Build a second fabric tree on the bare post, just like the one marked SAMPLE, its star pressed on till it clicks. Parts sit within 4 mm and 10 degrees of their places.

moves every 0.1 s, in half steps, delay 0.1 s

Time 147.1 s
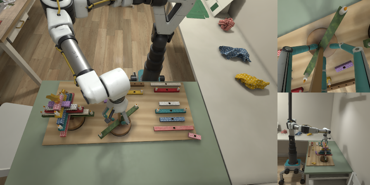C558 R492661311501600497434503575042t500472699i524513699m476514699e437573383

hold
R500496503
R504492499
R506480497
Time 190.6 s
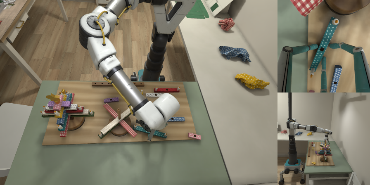C558 R534677302500600500535500594042t500473699i524513699m476514700e471578360

R494498503500476500500
R493498501500478500500
R496496501500486500500
hold
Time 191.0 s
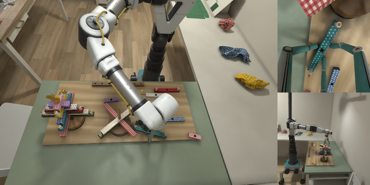C558 R533677302500600500525500597042t500473699i524513699m476514700e470578360

hold
R503498503
hold
Rt500505500i497498501m504497500
hold
Rt500505500i496498500m504497500
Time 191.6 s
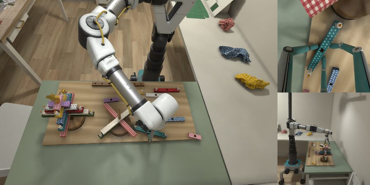C558 R533677302500600500525500597035t500477699i522512700m479512700e470578360

Rt500505500i495498500m505497500
Rt500501500i495498500
Rt500499500i495497500m505497500
Ri500499500m505496500
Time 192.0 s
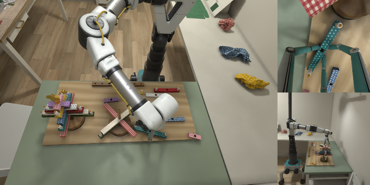C558 R533677302500600500525500597028t500477700i517510700m483510700e470578360

Rt500508497i493495497m507495497
Rt500523492i478486490m521487490
Rt500534487i464478482m533479482
R501486501t500536485i469476482m530476482
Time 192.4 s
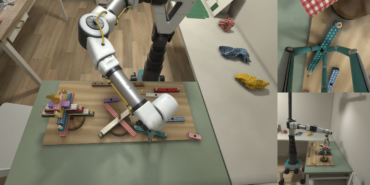C558 R533677302500600500525500597013t500480698i504508696m496508696e470579360

R501468501t500536485i478476485m523476485
R501440504t500533487i472478482m529478482
R500412508499502501500
R494386517499504501500
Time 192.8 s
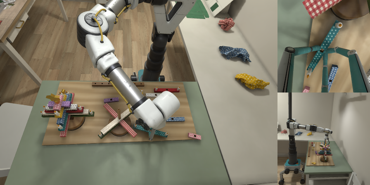C558 R533669302500600500525500597012t500481698i504508696m496508696e469575361

R483366529499510501500
R471358540500514500500
R458358552501522501500
R444364557501528501500
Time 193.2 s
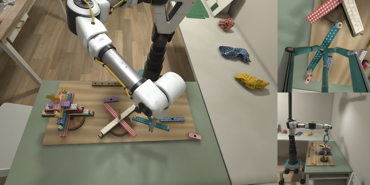C558 R529648307500600499532501595012t500481698i504508696m496508696e461564365

R428372558501534501500e425440560
R409384548499542501500
R390400533500548503500
R382420510500548503500
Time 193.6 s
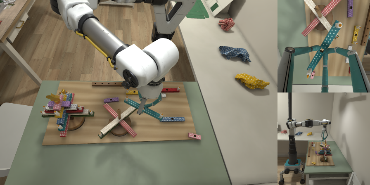C558 R515629315499600498552502586012t500481698i504508696m496508696e449555375

R384442489501546501500
R402464476500538500500
R426484473499528501500
R453494478499518501500
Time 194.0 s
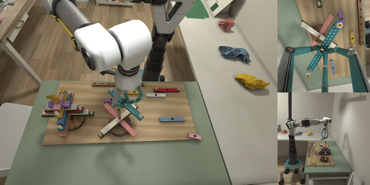C558 R497622312499600499570502572012t500481698i504508696m496508696e442554382

R477498486
hold
hold
hold
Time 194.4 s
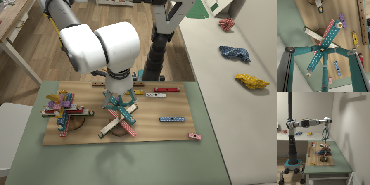C558 R494622310498600498573502569012t500481698i504508696m496508696e441555382

hold
R503506503
R501516501
R501524501
R501524501
R503516503
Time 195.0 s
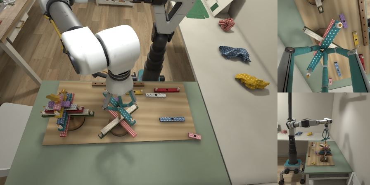C558 R494624310498600498572502569012t500481698i504508696m496508696e441556382

hold
hold
hold
hold
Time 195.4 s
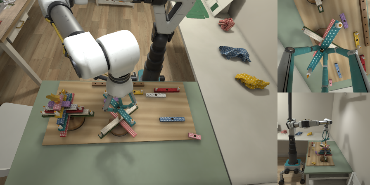C558 R494626310498600498572502569012t500481698i504508696m496508696e441556382

R501498501
hold
R501502501
R501506501
R501506501
R503504503
hold
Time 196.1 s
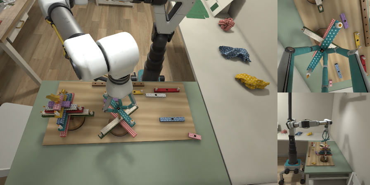C558 R494628310498600498572502569012t500481698i504508696m496508696e441557382

hold
hold
R501518501
R501540501e499510499
R501566501e497520497
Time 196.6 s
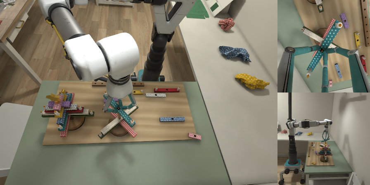C558 R494629310498600498572502569012t500481698i504508696m496508696e441558382

R503580503
R503588503
R503586503
R503568503
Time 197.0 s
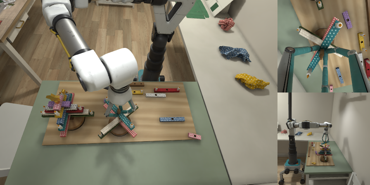C558 R494642310498600499572502569012t500481698i504508696m496508696e441562381

R503548503
R501526504
hold
hold
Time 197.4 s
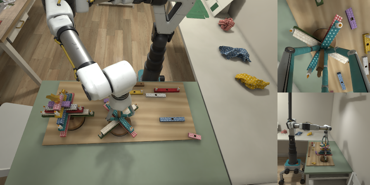C558 R494651310498600498572502569012t500481698i504508696m496508696e440565380

hold
hold
Rt500517495i485488493m515488493
Rt500501500i500500501m500500501
Rt500499500i501500500m499500500
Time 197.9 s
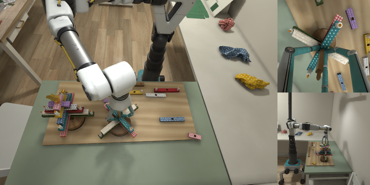C558 R494651310498600498572502569013t500480698i504509696m496509696e440565380

Rt500499499i501500499m499500499
Rt500499499i501500499m499500499
Rt500499500i502500500m498500500
Rt500493501i513504502m487504502
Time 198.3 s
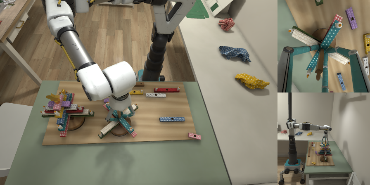C558 R494651310498600498572502569018t500477698i506510696m494510696e440565380

Rt500491501i517504502m483504502
Rt500494501i513503502m487503502
Rt500500501i506501502
R507498505t500504500
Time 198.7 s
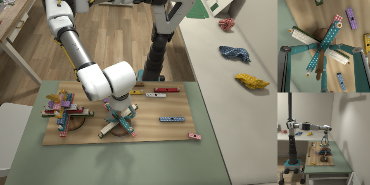C558 R494651310498600498572502569043t500469699i522514698m477514699e440565380

R512498510m499500501
R515498513t500502500
hold
R503496503
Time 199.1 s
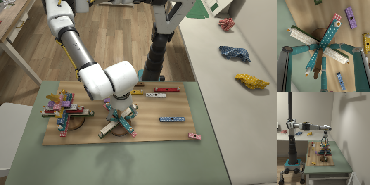C558 R495651311498600498572502569043t500472700i523514700m476514700e440565380

R495492494
R492480491501500501500
R495460494
R497430497
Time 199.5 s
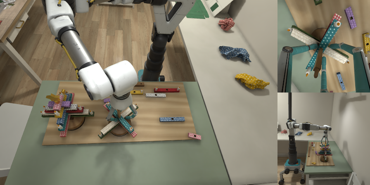C558 R494650310498600499572502569042t500473700i523514700m476514700e441564380

R500396500
R501374501
R504364504e505450509
R516380515500494500500e508452506
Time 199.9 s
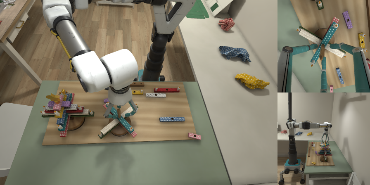C558 R494634310498600499573502569042t500473700i523514700m476514700e441558381

R540406531500486500500
R568444557501476501500
R597480579501466501500
R616512597503460500500
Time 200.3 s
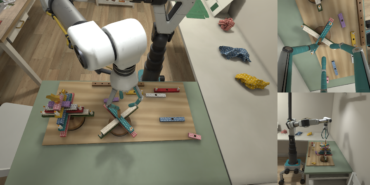C558 R500620315498600498566503575042t500473700i523514700m476514700e443552382

R626532605501456499500
R627548606503456497500e522508477
R626560605503456497500e534506469
R624568603504456499500e543510461
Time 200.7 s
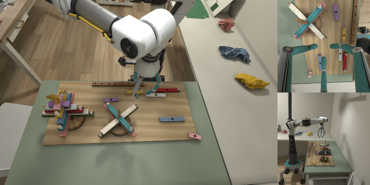C558 R520625331498600498547502588042t500473700i523514700m476514700e447553378

R620574602501456499500
R619582600501458499500
R615588598501458499500
R611596594503460497500
